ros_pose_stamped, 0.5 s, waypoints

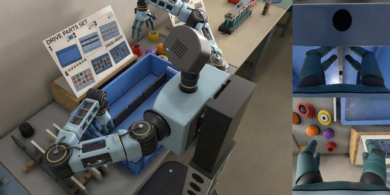R 546 -343 259, 0 0 -100, 0 100 0, 112, tips 19 -66 131, 19 66 131, -19 66 131, -19 -66 131. L 360 183 60, -2 0 -100, 100 -1 -2, 21, tips 19 18 131, 19 -19 131, -19 -19 131, -19 18 132. Base. Camera -235 597 1021, 43 -53 -73, -78 -63 0
right_pose: {position: {x: 0.5460, y: -0.3425, z: 0.2595}, orientation: {x: 0.000, y: -1.000, z: 0.000, w: 0.001}}
right_gripper: {position: 0.1117}
right_thumb: {thumb_x: 0.0186, thumb_y: -0.0659, thumb_z: 0.1311}
right_index: {index_x: 0.0186, index_y: 0.0658, index_z: 0.1312}
right_middle: {middle_x: -0.0186, middle_y: 0.0657, middle_z: 0.1312}
right_ring: {ring_x: -0.0186, ring_y: -0.0657, ring_z: 0.1312}
left_pose: {position: {x: 0.3601, y: 0.1829, z: 0.0601}, orientation: {x: -0.711, y: -0.703, z: 0.005, w: 0.007}}
left_gripper: {position: 0.0208}
left_thumb: {thumb_x: 0.0188, thumb_y: 0.0178, thumb_z: 0.1311}
left_index: {index_x: 0.0186, index_y: -0.0193, index_z: 0.1311}
left_middle: {middle_x: -0.0186, middle_y: -0.0189, middle_z: 0.1313}
left_ring: {ring_x: -0.0186, ring_y: 0.0180, ring_z: 0.1316}
base: {forward: 0.0000, left: 0.0000, turn_left: 0.000}

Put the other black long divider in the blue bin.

right_pose: {position: {x: 0.5460, y: -0.3426, z: 0.2594}, orientation: {x: 0.000, y: -1.000, z: 0.001, w: 0.001}}
right_thumb: {thumb_x: 0.0186, thumb_y: -0.0658, thumb_z: 0.1312}
right_index: {index_x: 0.0186, index_y: 0.0657, index_z: 0.1312}
left_pose: {position: {x: 0.3637, y: 0.1919, z: 0.1463}, orientation: {x: -0.723, y: -0.691, z: 0.005, w: 0.006}}
left_gripper: {position: 0.0217}
left_thumb: {thumb_x: 0.0188, thumb_y: 0.0183, thumb_z: 0.1311}
left_index: {index_x: 0.0186, index_y: -0.0192, index_z: 0.1310}
left_middle: {middle_x: -0.0186, middle_y: -0.0189, middle_z: 0.1312}
left_ring: {ring_x: -0.0186, ring_y: 0.0190, ring_z: 0.1316}
base: {forward: 0.0000, left: 0.0001, turn_left: 0.000}
